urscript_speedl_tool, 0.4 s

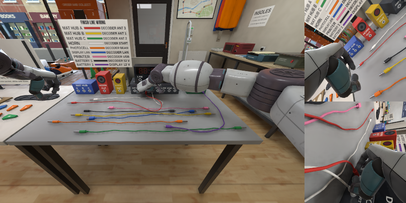R -46 369 696, 12 73 67, -99 13 3, 7, tips 24 38 132, 27 77 135, 9 54 80. L -496 246 432, -26 96 10, -1 10 -100, 5, tips 24 -40 133, 26 -77 135, 9 -54 93. Base. Head 0 33. Camera 396, 0 55 84, 100 0 0

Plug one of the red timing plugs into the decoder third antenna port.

speedl(in_tool([0.025, 0.000, -0.017, -0.03, 0.37, 0.14]), a=5) # right
rq_move(238) # right
set_thumb([0.000, 0.000, 0.000]) # right
set_index([0.000, 0.000, 0.000]) # right
set_middle([0.000, 0.000, 0.000]) # right
speedl(in_tool([0.000, 0.000, 0.000, 0.00, 0.00, 0.00]), a=5) # left
rq_move(243) # left
set_thumb([0.000, 0.000, 0.000]) # left
set_index([0.000, 0.000, 0.000]) # left
set_middle([0.000, 0.000, 0.000]) # left
set_base([0.000, 0.000, 0.000])
set_head([0.00, 0.00])
